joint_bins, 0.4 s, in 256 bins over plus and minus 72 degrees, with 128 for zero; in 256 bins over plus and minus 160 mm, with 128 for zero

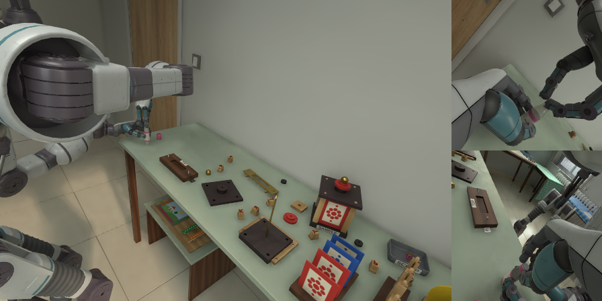R joints 106 -6 -98 60 -67 108 42, 638 184 126, -1 0 -100, -90 -44 1, 10, tips 20 42 153, 34 78 155, 9 67 152. L joints 17 14 10 105 85 -53 16, 638 189 57, 16 -97 -18, -99 -17 1, 20, tips 21 -37 153, 32 -78 155, 10 -78 155. Torso joints 482. Base. Camera -213 -753 649, 78 41 -47, 51 -86 10

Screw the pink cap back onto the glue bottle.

133 128 129 130 128 133 122 100 129 116 129 128 138 128 128 143 129 128 128 128 128 128 128 128 13 128 128 128 128 128 128 128 128 128 128 128 128 128
